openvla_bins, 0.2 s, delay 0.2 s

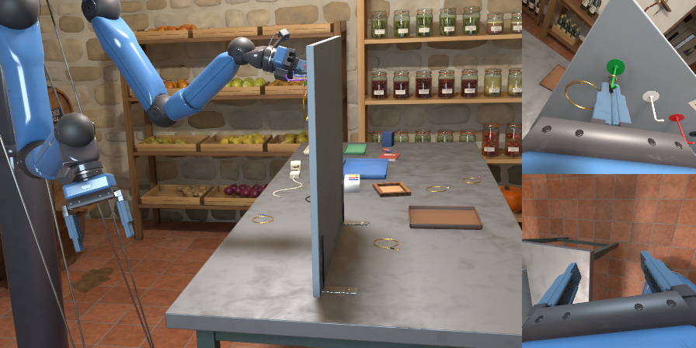R -313 129 1276, 27 96 -4, -96 27 2, 94. L 157 -269 1697, 94 29 -18, -11 -26 -96, 4. Base. Camera 1394, -5 -97 -24

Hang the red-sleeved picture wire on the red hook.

128 128 128 128 128 128 255 123 127 130 151 127 142 0 128 128 128
